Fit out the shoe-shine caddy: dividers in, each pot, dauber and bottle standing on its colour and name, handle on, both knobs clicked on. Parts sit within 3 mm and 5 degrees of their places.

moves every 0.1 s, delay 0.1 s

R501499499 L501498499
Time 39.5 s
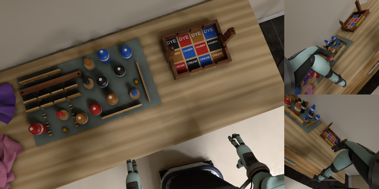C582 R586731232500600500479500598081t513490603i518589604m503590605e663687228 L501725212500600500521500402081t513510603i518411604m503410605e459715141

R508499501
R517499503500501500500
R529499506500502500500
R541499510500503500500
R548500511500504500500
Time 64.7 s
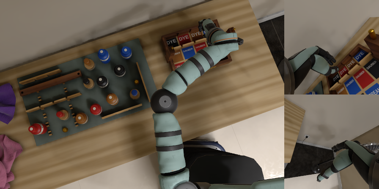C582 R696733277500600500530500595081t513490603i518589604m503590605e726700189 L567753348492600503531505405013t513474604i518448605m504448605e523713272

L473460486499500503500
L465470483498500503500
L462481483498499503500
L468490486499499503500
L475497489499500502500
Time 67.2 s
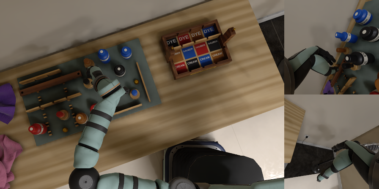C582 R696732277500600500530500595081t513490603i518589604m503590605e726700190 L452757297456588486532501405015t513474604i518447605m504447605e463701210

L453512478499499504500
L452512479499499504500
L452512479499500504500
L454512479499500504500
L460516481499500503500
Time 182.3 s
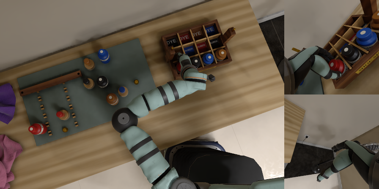C582 R696733277500600500530500595081t513490603i518589604m503590605e726700189 L550774318500600502527502404045t513489605i518432605m503432605e491728258

L500471498
L499475499
L499479499
L497473498500501500500
L494464497500502500500t500497500i500503500m500503500
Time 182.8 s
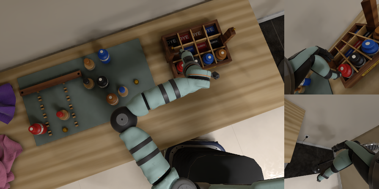C582 R696733277500600500531500595081t513490603i518589604m503590605e726700189 L550761318500600502527502404045t513489605i518432605m503432605e490720258

L486460494500502500500t500496500i500502500m500501500
L479461491499503500500t500492499i500505500m500502500
L477473489t500499500i500501500
L478486490500502500500t500496500i500504500m500502500
L479494491t500502500i500499500m500501500
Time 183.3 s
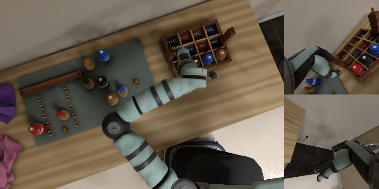C582 R696733276500600500530500595081t513490603i518589604m503590605e726700189 L541744314500600501522501403037t513484604i518436605m503434605e482712250

L479499491500502500500i500499500
L472504488499502500500i500499500
L464508484499503500500
L458512482500504500500
L455516481500504500500
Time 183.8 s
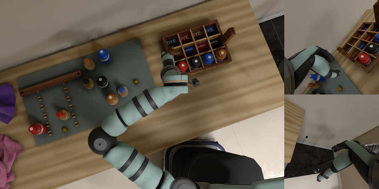C582 R696733277500600500530500595081t513490603i518589604m503590605e726700189 L525746308500600501518501402038t513486604i518435605m503435605e470711234

L455519481499504500500
L456521481499504500500
L457522482500504500500
L457523482500503500500
L460522482500503500500
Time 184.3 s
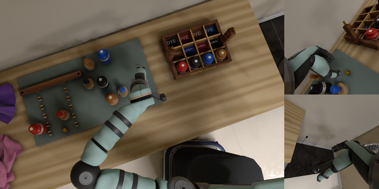C582 R696732277500600500530500595081t513490603i518589604m503590605e726700190 L501758298500600501510501400038t513486604i518436605m503435605e463702210

L464519484
L473515488500501500500
L482510492
L491504496
hold
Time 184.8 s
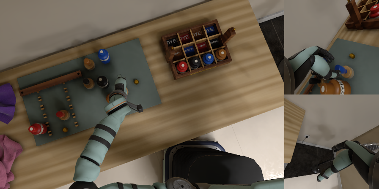C582 R696732277500600500531500595081t513490603i518589604m503590605e726700190 L485767292500600501507501400038t513486604i518436605m503435605e464696203

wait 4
L501499499
hold
L501498499
hold
hold
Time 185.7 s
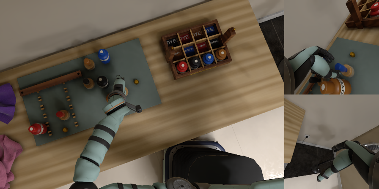C582 R696732277500600500530500595081t513490603i518589604m503590605e726700190 L486767292500600500507500400038t513486604i518436605m503435605e464696203

L500505499500501500500
L500512499
L500515499
L500514499t500497500i500503500m500502500
L500513498i500502500m500501500
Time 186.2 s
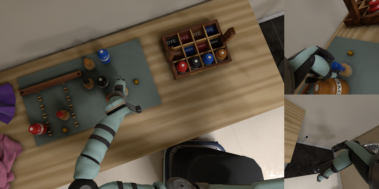C582 R696732277500600500530500595081t513490603i518589604m503590605e726700190 L486774292500600500506500400037t513486604i518436605m503436605e463699205

L500511498t500493499i500505499m500502500
L500506499t499500500i500501500m500500501
Lt500497500i500503500m500501500
L500499499t500501500i500499500m500502500
Lt500498500i500502500
Lt500499500i500502500m500502500
